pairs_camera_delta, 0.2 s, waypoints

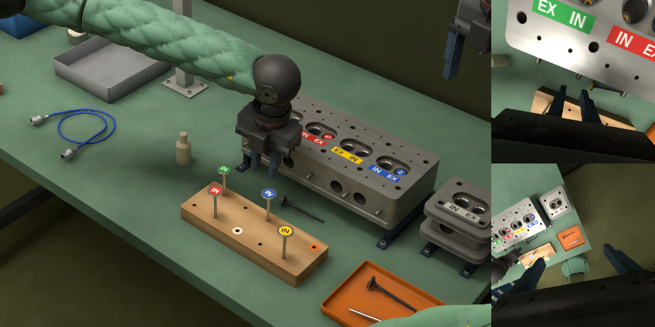R 326 -101 1110, -2 78 63, 62 50 -60, 110. L 35 6 1519, -7 70 71, 84 42 -34, 27. Camera 1040, 2 -78 -63

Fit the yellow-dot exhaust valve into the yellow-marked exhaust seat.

R: position x=+0 y=+0 z=+0 rotation rx=+0.0 ry=-0.1 rz=+0.0 | L: position x=+20 y=+19 z=+1 rotation rx=+0.0 ry=+0.1 rz=+0.0
